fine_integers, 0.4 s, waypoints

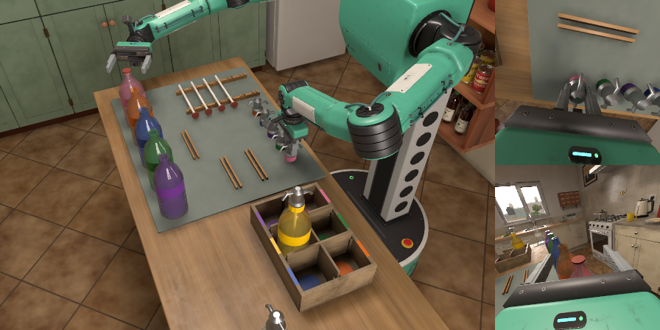R 814 -310 227, 48 88 0, 88 -48 0, 100. L 431 75 55, 0 0 -100, -3 -100 0, 27. Base. Camera 979 984 1055, -28 -64 -71, -91 42 -2
81444,-31023,22694,-15673,-9341,-15670,10020,43142,7469,5457,31399,-492,-7,2671,0,0,0

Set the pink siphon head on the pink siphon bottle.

81553,-30726,15138,-15668,-9328,-15676,10020,45769,4491,15606,31806,412,-110,29,14,5,0
